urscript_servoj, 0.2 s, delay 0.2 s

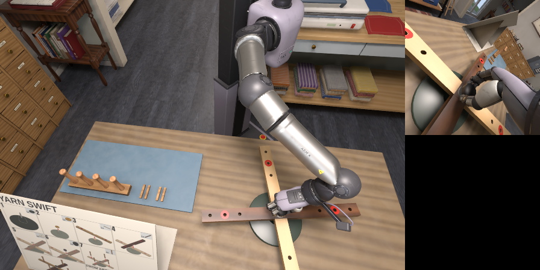R joints 107 49 50 61 -93 -99 135, 502 -445 96, 0 1 -100, -62 -78 -1, 24, tips 14 21 104, 19 57 105, 5 58 104, -9 36 47. Torso joints 775. Base. Camera 507 -710 756, -46 33 -83, 63 77 -5
servoj([1.8742, 0.8612, 0.8719, 1.0724, -1.6181, -1.7216, 2.3562])
rq_move(179)
set_thumb([0.014, 0.021, 0.104])
set_index([0.019, 0.057, 0.105])
set_middle([0.005, 0.058, 0.104])
set_ring([-0.009, 0.036, 0.047])
set_torso([0.775])
set_base([0.000, 0.000, 0.0000])

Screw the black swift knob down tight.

servoj([1.7508, 0.7132, 0.8958, 0.7064, -1.4065, -1.8703, 2.5288])
rq_move(224)
set_thumb([0.012, 0.035, 0.100])
set_index([0.019, 0.049, 0.103])
set_middle([0.005, 0.052, 0.103])
set_base([0.000, 0.000, -0.0002])
